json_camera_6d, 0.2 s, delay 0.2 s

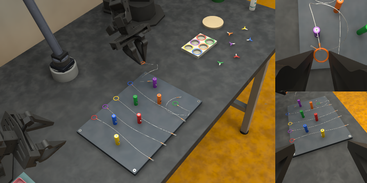R -203 105 785, 69 1 73, 57 61 -55, 66. L 11 -108 1097, 35 84 41, -74 52 -43, 19. Camera 819, -7 -69 -72
{"right": {"position": [-0.203, 0.105, 0.785], "rotation": [0.452, -0.792, -0.411, 0.572, 0.610, -0.549], "gripper": 0.066}, "left": {"position": [0.011, -0.108, 1.097], "rotation": [0.577, 0.149, -0.803, -0.736, 0.521, -0.433], "gripper": 0.019}}

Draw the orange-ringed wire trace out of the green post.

{"right": {"position": [-0.203, 0.105, 0.786], "rotation": [0.451, -0.792, -0.411, 0.570, 0.610, -0.550], "gripper": 0.066}, "left": {"position": [0.012, -0.066, 1.123], "rotation": [0.579, 0.144, -0.802, -0.733, 0.523, -0.435], "gripper": 0.009}}
